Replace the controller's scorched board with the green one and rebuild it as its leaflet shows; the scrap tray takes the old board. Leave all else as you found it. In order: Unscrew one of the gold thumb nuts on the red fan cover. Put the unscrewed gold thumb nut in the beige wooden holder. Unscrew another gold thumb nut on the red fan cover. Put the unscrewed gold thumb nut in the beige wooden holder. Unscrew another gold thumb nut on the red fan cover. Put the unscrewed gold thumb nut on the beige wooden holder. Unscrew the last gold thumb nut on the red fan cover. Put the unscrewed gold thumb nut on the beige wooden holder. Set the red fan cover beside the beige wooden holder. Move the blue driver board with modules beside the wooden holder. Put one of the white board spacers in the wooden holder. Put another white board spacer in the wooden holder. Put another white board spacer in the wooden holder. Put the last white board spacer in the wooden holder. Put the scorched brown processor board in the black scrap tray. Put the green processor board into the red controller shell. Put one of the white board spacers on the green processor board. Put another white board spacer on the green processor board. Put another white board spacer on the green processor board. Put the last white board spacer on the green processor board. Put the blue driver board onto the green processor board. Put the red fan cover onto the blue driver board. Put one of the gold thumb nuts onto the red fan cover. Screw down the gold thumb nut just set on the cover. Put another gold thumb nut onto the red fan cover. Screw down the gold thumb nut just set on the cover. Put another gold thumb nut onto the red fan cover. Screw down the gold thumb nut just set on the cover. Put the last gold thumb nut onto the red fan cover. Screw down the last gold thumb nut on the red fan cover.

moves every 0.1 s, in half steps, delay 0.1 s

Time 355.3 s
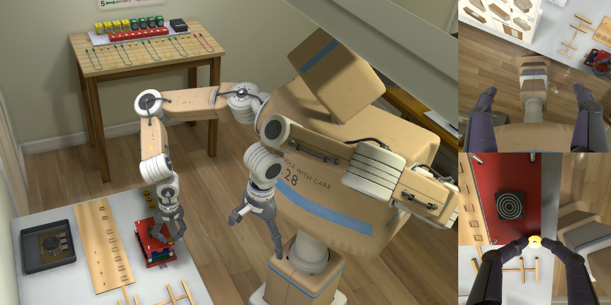C538 R467793506500600500599500516019t500482646i500518646e454696551 L527713441500600500426500567126t500575646i500426647e574634414

R503496500500602500500
R503498500500604500500
R503498500501604502500
R503496500501602502500e499500496
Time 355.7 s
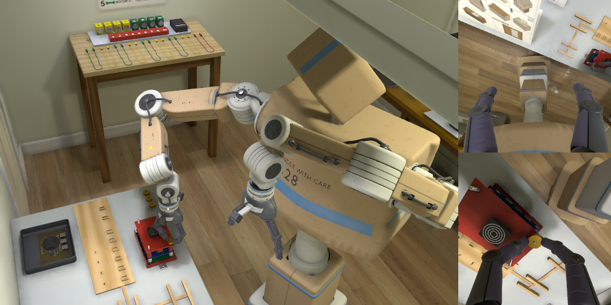C538 R467793506500600500582500442019t500482646i500518646e454698551 L527713441500600500426500567126t500575646i500426647e574634414

R503496500500604500500
R503498500500604500500
R503498500500604500500
R503496500500604500500
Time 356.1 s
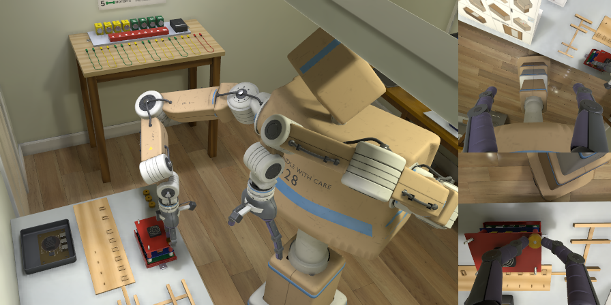C538 R467793506500600500516500401019t500482646i500518646e455698551 L527713441500600500426500567126t500575646i500426647e574634414

R503498500500602500500
R503498500500602500500
R503496500500604500500e499498498
R501498502501602502500
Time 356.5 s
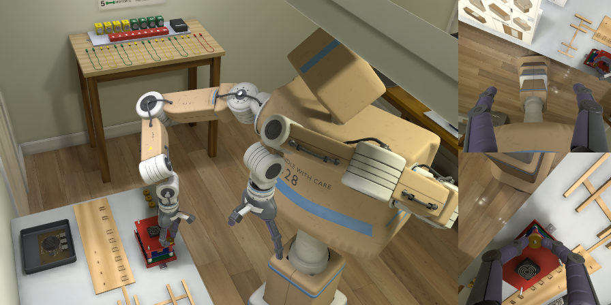C538 R467793506501600500443501418019t500482646i500518646e455699551 L527713441500600500426500567126t500575646i500426647e574634414

R501498502501596502500
R503496500498560501500
R501498502498520501500
hold
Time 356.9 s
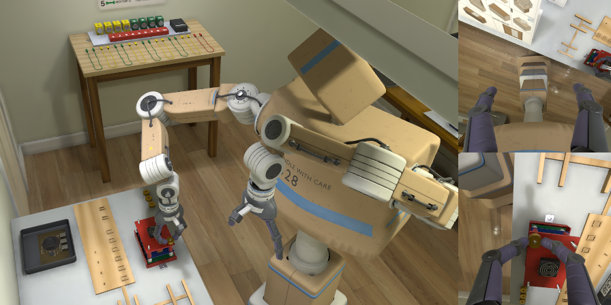C538 R467793506500600500412500452019t500482646i500518646e455699552 L527713441500600500426500567126t500575646i500426647e574634414

Rt500510497i500485495
Rt500508497i500488496
R503496500500496500500t500503499i500496499
R503496500500486500500t500499500i500501500
R503496500500450500500t500497500i500503500
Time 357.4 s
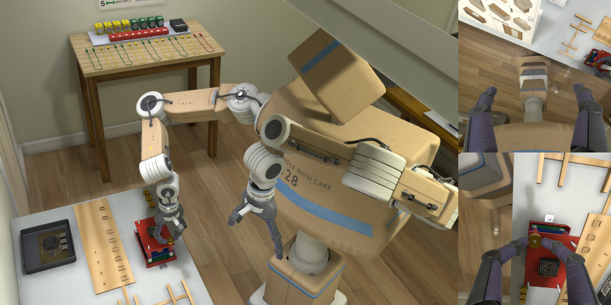C538 R467793506500600500414500448021t500481646i500519646e455699552 L527713441500600500426500567126t500575646i500426647e574634414

R503496500500414500500t500496500i500504500
R503498500500398500500
R503498500500396500500t500498500
R504496499500394500500t500499500e496492493
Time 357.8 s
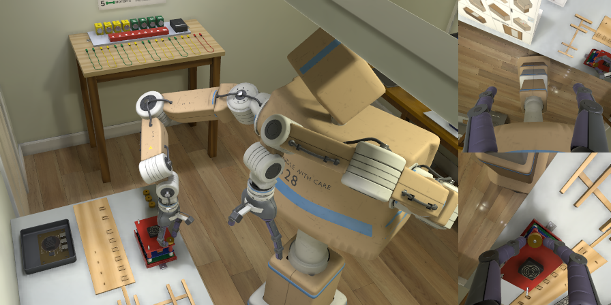C538 R467793506500600500469500405029t500477646i500522646e455699552 L527713441500600500426500567126t500575646i500426647e574634414

R504496499501396502500t500499500i500501500
R503496500500398500500
R503496500500394500500
R503496500500394500500
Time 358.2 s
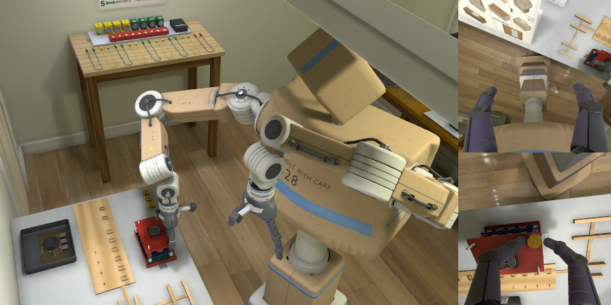C538 R467793506500600500546500411030t500476646i500523646e454698551 L527713441500600500426500567126t500575646i500426647e574634414

R503498500500396500500
R503498500500396500500
R503496500500396500500e497494497
R503496500498396501500
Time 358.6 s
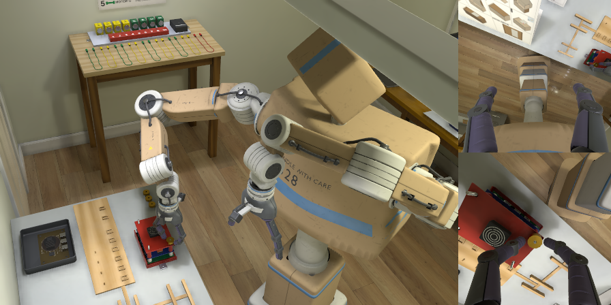C538 R467793506500600500595500470030t500476646i500523646e454697551 L527713441500600500426500567126t500575646i500426647e574634414

R503496500498394501500
R503498500500396500500
R503498500500396500500e496490493
R503496500500396500500
